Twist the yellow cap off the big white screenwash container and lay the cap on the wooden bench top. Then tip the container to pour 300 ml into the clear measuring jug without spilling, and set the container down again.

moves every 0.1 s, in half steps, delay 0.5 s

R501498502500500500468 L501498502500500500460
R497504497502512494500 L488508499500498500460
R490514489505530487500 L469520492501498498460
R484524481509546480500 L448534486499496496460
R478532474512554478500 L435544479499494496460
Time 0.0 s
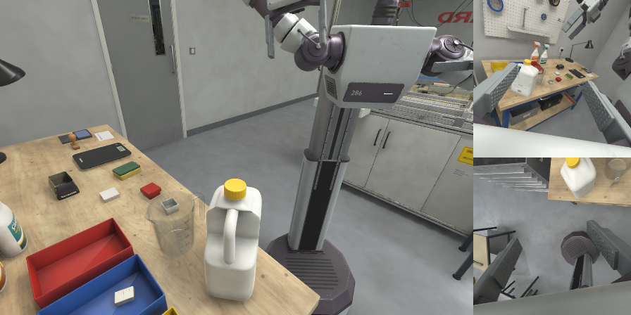C529 R533510393507590457413527542104e497458477 L621517384400506494494496600104e738548413

R475538469514558477500 L427550477499494496461
R474540466514564477500 L426552476500494494500
R474540466514570477500 L427550479500492494500
R472540466516574477500 L427552479500492494500
R472540466514576477500 L429552479500492494500
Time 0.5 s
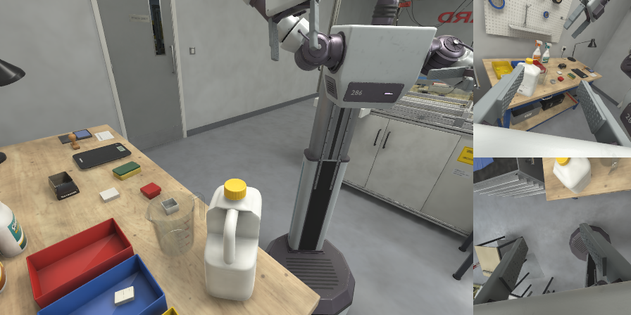C529 R532513391507591460428532561077e496458474 L614522382401508492492496600078e733551408

R474542466514580477500 L427552479500494494500
R474542464514584477500 L427552479499494496500
R474540464516586479500 L427552477499492496500
R474540464513588481500 L429552477499492496500
R476540467512588485500 L429552477502492494500
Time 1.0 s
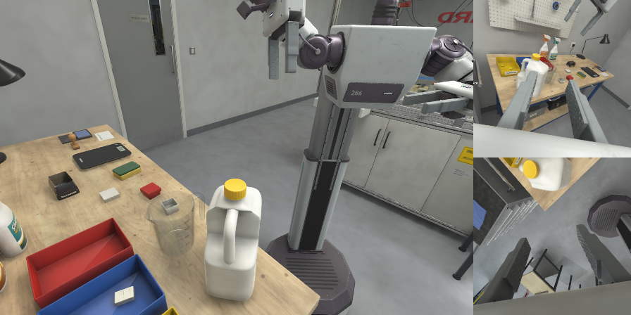C529 R524524381505595470482531593072e497456462 L595535376402513487487497599044e715561397

R476540467512588487500 L431554478502492494500
R474540466514588487500 L431556478499492496500
R474540464512588487500 L431556478499494496500
R474540464511586488500 L431558478499494496500
R474540464510584492500 L433558478499492496500
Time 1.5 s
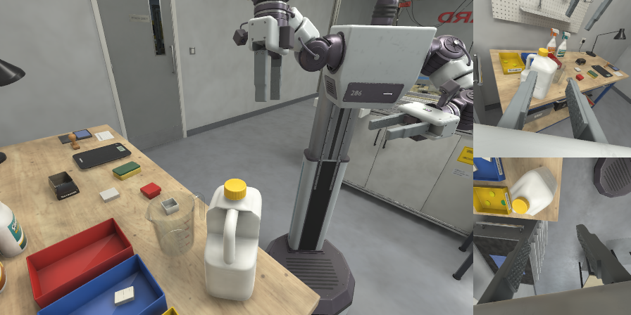C529 R517535371504598479556515581072e497456447 L576549369403517482481498598044e696571394

R474540464512582495500 L437560479499492496500
R476538465511580497500 L439562480501494496500
R476538465509576498500 L443568479501494496500
R478538465507570498500 L449570481501494498500
R479534470506566500500 L453572483499494498500
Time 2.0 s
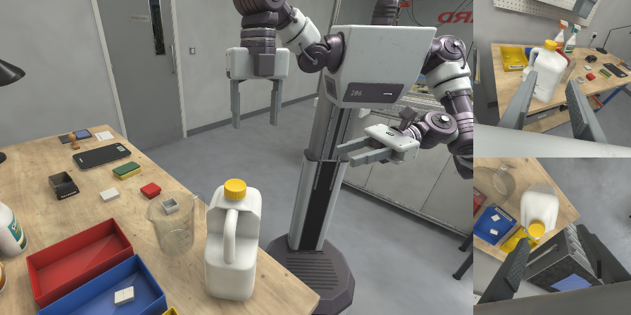C529 R509547361502599490599499513072e499461429 L555565363405522476476499597044e676580397

R482528475506562500500 L458564487
R486520482504556501500 L468550489
R492514490502540501500 L483534494500498500500
R499504498499520502500
L504502501500498500500
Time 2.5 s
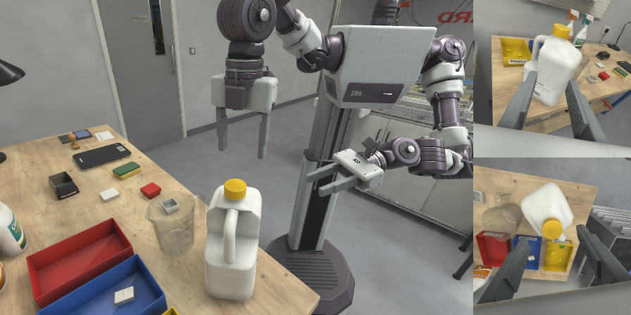C529 R503556352501600497589498455072e503466416 L542580358407525473472499596044e665584401

R505496503
R503498503500498500500
L501498502
hold
R503498503
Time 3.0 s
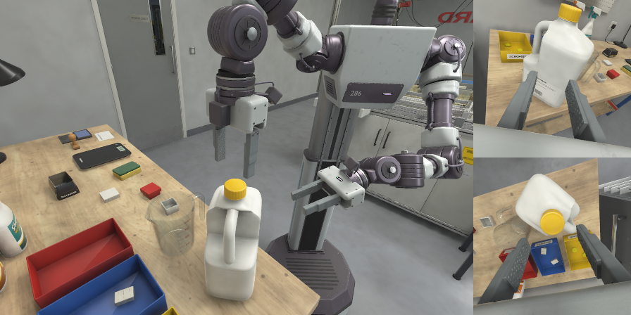C529 R500560348500600500568500427072e505471409 L535590356408525472471500596044e658585403

hold
L503496505
L505496505
hold
hold
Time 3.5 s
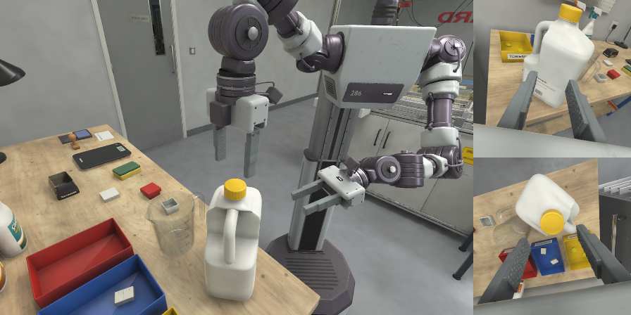C529 R500560348500600500569500427072e505471409 L535590356408526471470500595044e658585403

hold
R503516503
R505536503
R505552505
R503556505
R501552502
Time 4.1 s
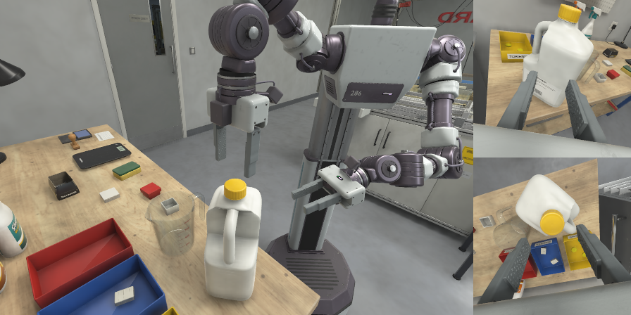C529 R500560348500600500569500427072e505471409 L536590356408526471470500595044e659585404

R503540503
R503520503 L503496503
R503506505
hold
hold
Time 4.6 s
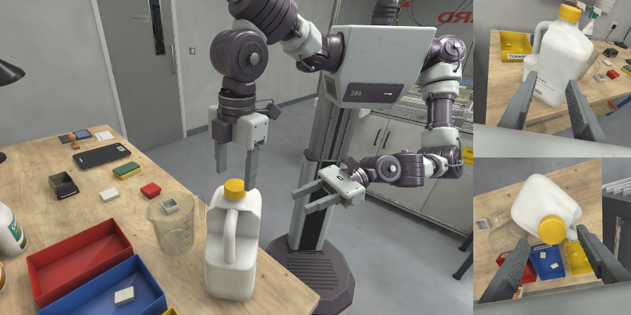C529 R500570348500600500569500427072e503476407 L536590356408526471470500595044e659585404

hold
hold
hold
R505496503
hold
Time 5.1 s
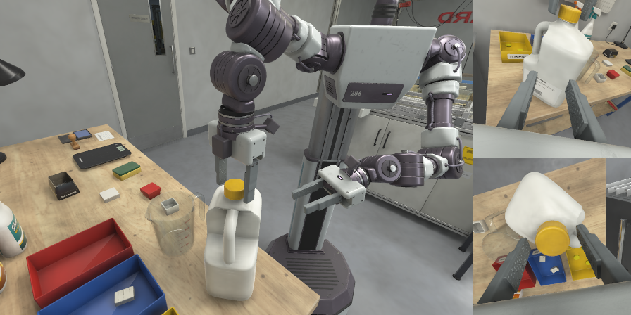C529 R500575348500600500569500427072e501479407 L536589356408526471470500595044e659585404

hold
hold
R503498505500500500463
hold
hold
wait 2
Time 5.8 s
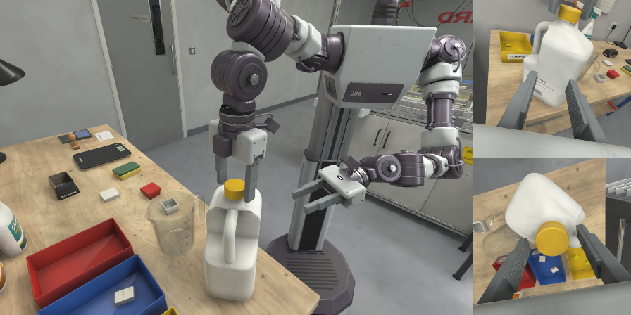C529 R501575348500600500569500427072e501479407 L536589356408526471470500595044e659585403

hold
hold
hold
hold
hold
